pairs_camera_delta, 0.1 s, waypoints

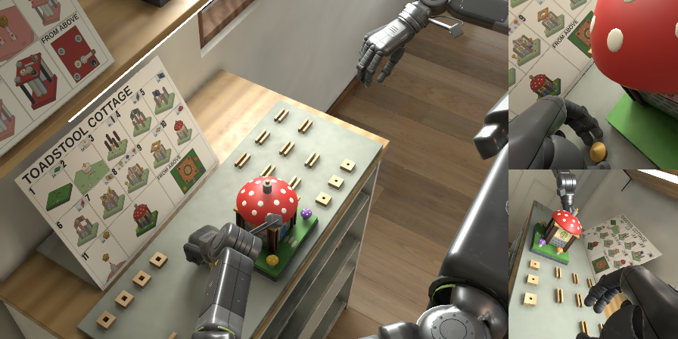R 275 -209 1461, -26 75 61, -80 18 -57, 32, tips 15 24 124, 24 71 125, 7 70 125, -10 41 66, -22 39 59. L -82 193 1320, 0 65 76, 61 60 -52, 28, tips 15 -25 124, 24 -68 125, 6 -68 125, -10 -41 66, -21 -39 60. Base. Camera 2014, 0 -65 -76

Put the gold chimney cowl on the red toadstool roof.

R: position x=+0 y=+0 z=+0 grip=+1 thumb thumb_x=+0 thumb_y=+0 thumb_z=+0 index index_x=+0 index_y=+0 index_z=+0 middle middle_x=+0 middle_y=+0 middle_z=+0 ring ring_x=+0 ring_y=+0 ring_z=+0 little little_x=+1 little_y=+0 little_z=-1 | L: position x=+0 y=+0 z=-1 grip=-10 thumb thumb_x=+0 thumb_y=-5 thumb_z=+0 index index_x=+0 index_y=+6 index_z=+0 middle middle_x=+0 middle_y=+6 middle_z=+0 ring ring_x=+0 ring_y=+0 ring_z=+0 little little_x=+0 little_y=+0 little_z=+0 | base forward=-1 left=+0 turn_left=+0.0
